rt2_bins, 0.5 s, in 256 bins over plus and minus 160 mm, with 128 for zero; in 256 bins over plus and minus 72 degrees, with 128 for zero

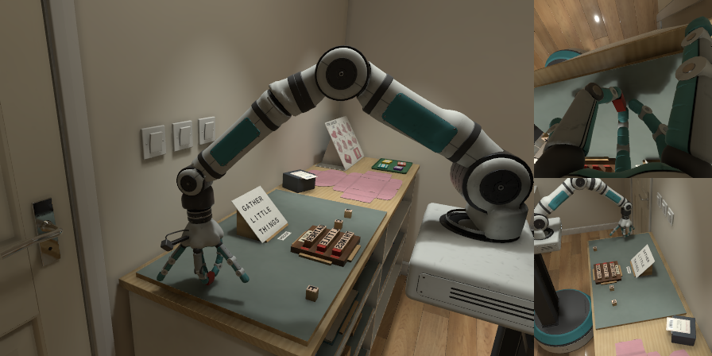R 634 168 56, -11 -1 -99, 35 -94 -3, 21, tips 0 -18 147, 108 -35 133, 10 14 145, -12 18 148, -107 -35 134. Base. Camera 131 809 566, 45 -84 -30, -88 -47 3

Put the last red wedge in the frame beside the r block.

0 86 42 141 131 129 182 244 128 128 128 128 128 128 128 128 128 128 128 128 128 128 127 128 128 128
